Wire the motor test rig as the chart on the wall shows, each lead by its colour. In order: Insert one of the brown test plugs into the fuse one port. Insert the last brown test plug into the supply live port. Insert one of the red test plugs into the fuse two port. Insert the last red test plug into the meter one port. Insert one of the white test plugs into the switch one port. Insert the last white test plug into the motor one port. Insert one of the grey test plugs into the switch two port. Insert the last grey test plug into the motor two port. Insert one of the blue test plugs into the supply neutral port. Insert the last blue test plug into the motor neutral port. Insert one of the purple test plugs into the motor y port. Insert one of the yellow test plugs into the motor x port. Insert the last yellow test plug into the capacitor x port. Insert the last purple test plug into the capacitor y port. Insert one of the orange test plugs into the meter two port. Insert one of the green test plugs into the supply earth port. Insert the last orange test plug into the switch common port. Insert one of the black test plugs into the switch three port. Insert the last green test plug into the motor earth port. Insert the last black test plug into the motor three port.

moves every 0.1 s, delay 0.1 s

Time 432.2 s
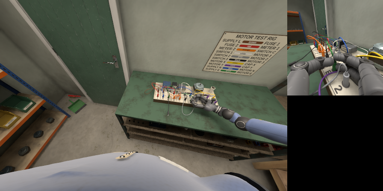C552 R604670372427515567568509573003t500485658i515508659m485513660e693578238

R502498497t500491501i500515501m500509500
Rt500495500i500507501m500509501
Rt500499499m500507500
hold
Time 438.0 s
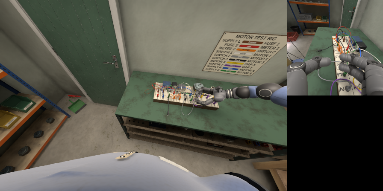C552 R598650359421559517520498598021t500478659i515521660m485521660e694557242

R485492498498467481500
R484494498501466482500
R484495497502466482500
R483496497505462482500
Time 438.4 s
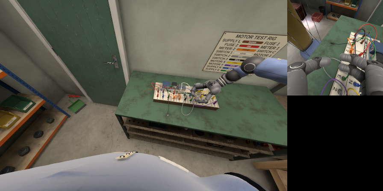C552 R593648357440578483471498596021t500478659i515521660m485521660e686546273

R482496496508459482500
R481497495511455482500e458460567
R480498494514451484500e459461557
R480498493517448488500e465469543
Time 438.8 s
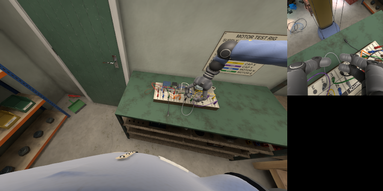C552 R587647354478593471417498556021t500478659i515521660m485521660e670530299

R482498492518448492500e477482526
R483499490518448496500e488489512
R484499491517448500500e497493501
R485498492515450503500e506497491
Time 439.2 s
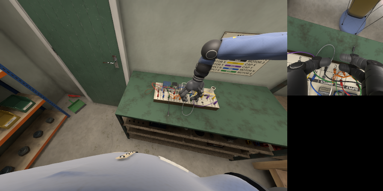C552 R581647352501600491402499479021t500478659i515521660m485521660e665523306

R485499492512452505500e512501485
R486499493509454506500e514505482
R487499494506455506500e514508483
R487499494504455506500e512507485
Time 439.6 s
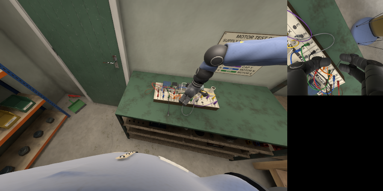C552 R575647349495600504441500420021t500478659i515521660m485521660e669524300

R486500494502454505500e506504493
R485501494501454503500e501502501
R484504495500452502500e494502510
R483507494500451501500e489500516
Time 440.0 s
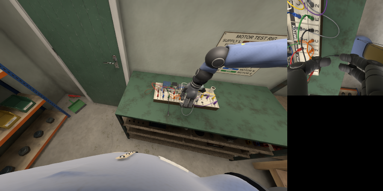C552 R568649347488599499509500400021t500478659i515521660m485521660e667524302

R482511493500451501500e484499521
R481516492500449500500e478503528
R479522491500448500500e475507532
R477528491500450501500e471509534
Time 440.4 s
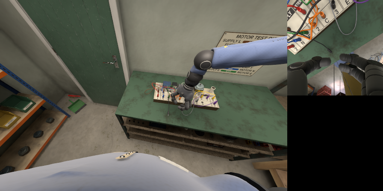C552 R561657344492599491576500435021t500478659i515521660m485521660e657524315

R479530491500456501500e470511532
R484525493501468500500
R489517495501480500500
R495507497
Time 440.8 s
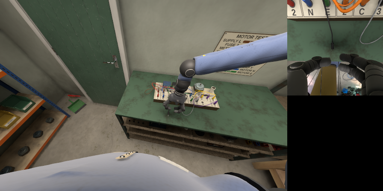C552 R554668340498599488598500482021t500478659i515521660m485521660e646528327

R498500499500499500500
R499498499500500500500
hold
R498502501502500500500
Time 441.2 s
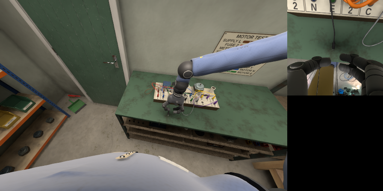C552 R554668340498599488599500483021t500478659i515521660m485521660e645529327

R498509506505501499500
R498517511508502498500
R498527517512502498500
R498532518514502498500e495524508
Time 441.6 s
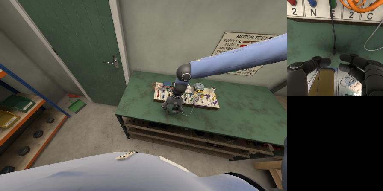C552 R553676346500600499598500481021t500478659i515521660m485521660e644534330

R498529512510501498500
R498522506506501499500
R499515502
R499508500
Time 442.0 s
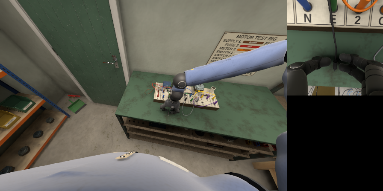C552 R553687350502600509598500480021t500478659i515521660m485521660e641542332

R499503499
hold
hold
Rt500502500i500498500m500497500
Rt500505500i500495500m500495500
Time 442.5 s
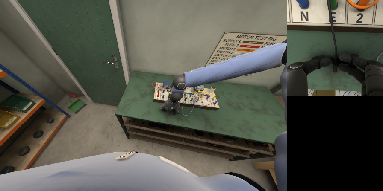C552 R553688350502600509598500480020t500478659i515520660m485520660e641543333

Rm500495500
Rt500504500i500495500m500495500
Rt500503500i500495500m500495500
Rt500503500i500495500m500495500
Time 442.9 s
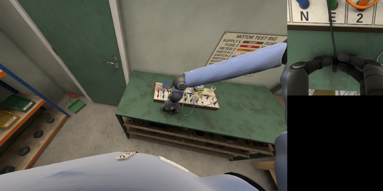C552 R553688350502600510598500480009t500483659i515515660m485514660e641543333

Rt500504500i500495500m500498500
Rt500498500i500495500m500500499
Ri500495500
Rt500502498i500499499m500497498
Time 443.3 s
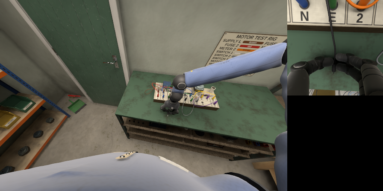C552 R553688350502600509598500480006t500483659i515509660m485514660e641543333

Rt500506497i500499498m500495498
Ri500499498
hold
R499497499
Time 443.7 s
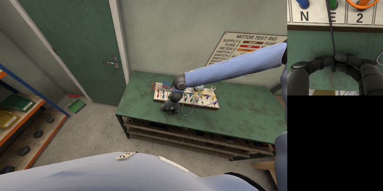C552 R553688350502600509598500480003t500486658i515509659m485512660e641543333

R499495500m500495498
R499490500t500504498
R499485499
R499476499i500498499
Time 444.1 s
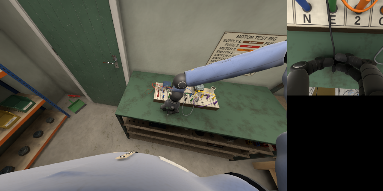C552 R553685350502600510598500480002t500486658i515509659m485512660e642541332

R499469500e503476494
R498476499t500504498
hold
R499498500t500505498m500494498
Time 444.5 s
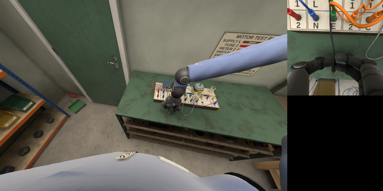C552 R553676350502600510598500480002t500486658i515509659m485512660e643533331

Ri500497499
R499499499
Rt500505498
Rm500493497
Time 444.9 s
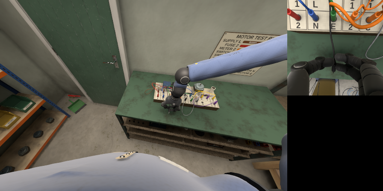C552 R553676350502600509598500480002t500486658i515508659m485512661e642533330

Rt500506497
hold
R499499499
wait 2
R498489499500503499500
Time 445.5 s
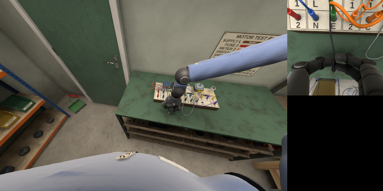C552 R553676350502600509598500480001t500486658i515508659m485512661e642533331

R498477499500508499500
R498462499500514500500
R500449499500520500500e503465488
R502439500500527499500e501456486
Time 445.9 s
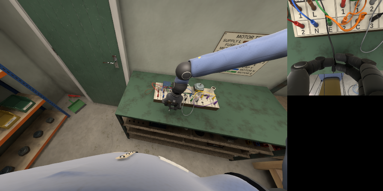C552 R553661350504599509592500460001t500486658i515508659m485512661e642522328

R505436501500534499500e504456482
R510438502499541499500e506461479
R514443503499546500500e509466476
R518450504499549500500e512474475
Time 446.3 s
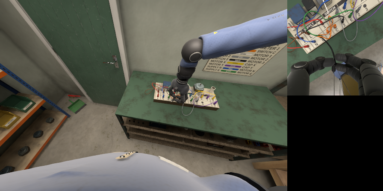C552 R558634351508600506552501415001t500486658i515508659m485512661e645504319

R521458504499551499500e513482478
R523468505499553499500e514490480
R523478505499552499500e516498482
R524486504499551498500e517504485
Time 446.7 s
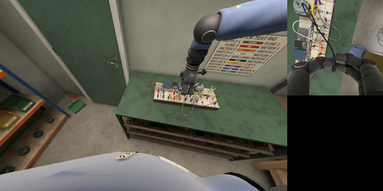C552 R569620353509600498476500403001t500486658i515508659m485512661e651498309

R525492504499552498500e515503485
R525496505498551497500e505483484
R524497504497549497500e500478485
R525496505495550497500e508495487
